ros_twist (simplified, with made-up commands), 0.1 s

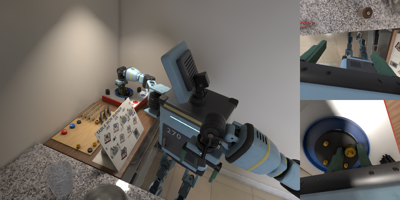R -207 -803 993, 1 0 -100, 99 -14 1, 34. L 326 166 1287, 0 0 -100, 0 -100 0, 110. Base. Camera 775 233 1825, -69 -48 -54, -62 77 10

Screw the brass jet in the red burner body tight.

right_twist: {linear: {x: 0.000, y: 0.000, z: 0.000}, angular: {x: 0.00, y: 0.00, z: 0.03}}
right_gripper: {position: 0.016}
left_twist: {linear: {x: 0.000, y: 0.000, z: 0.000}, angular: {x: 0.00, y: 0.00, z: 0.00}}
left_gripper: {position: 0.110}
cmd_vel: {linear: {x: 0.000, y: 0.000}, angular: {z: 0.00}}
